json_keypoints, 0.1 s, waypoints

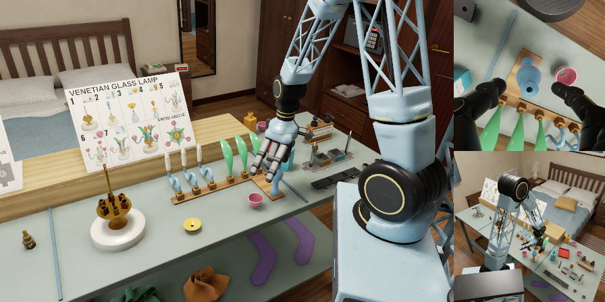R 353 -317 997, 2 3 -100, 35 93 4, 67, tips 0 -47 176, 30 125 157, 0 44 178, -30 124 157. Base. Camera 283 652 1651, 22 -81 -54, -96 -27 1
{"arm": {"points": [351.2, -321.0, 1116.7, 337.7, -357.7, 995.1, 368.5, -276.2, 998.4], "thumb": [0.0, -46.7, 175.8], "index": [30.3, 124.7, 156.8], "middle": [0.0, 43.8, 177.7], "ring": [-30.3, 124.5, 157.1]}, "base": [0.0, 0.0, 0.000]}

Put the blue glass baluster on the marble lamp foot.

{"arm": {"points": [352.2, -320.9, 1112.6, 338.6, -357.7, 991.0, 369.6, -275.9, 994.3], "thumb": [0.0, -46.1, 175.7], "index": [30.3, 124.6, 156.9], "middle": [0.0, 43.7, 177.9], "ring": [-30.3, 124.4, 157.1]}, "base": [0.3, 0.0, -0.001]}
